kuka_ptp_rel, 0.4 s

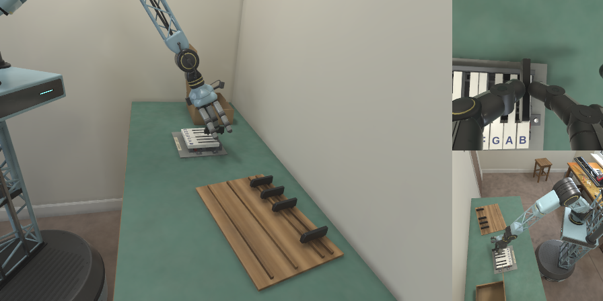R joints -52 43 -18 107 13 7 88, 683 422 119, 42 12 -90, 49 -87 12, 3, tips 0 -15 175, 30 95 177, 0 11 177, -30 95 176. Torso joints 579. Base. Camera 879 -593 555, -12 87 -47, 98 18 10

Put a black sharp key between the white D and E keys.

PTP_REL {A1 -11.51, A2 3.09, A3 -5.55, A4 -0.50, A5 3.67, A6 1.02, A7 6.39}
GRIP(0.0)
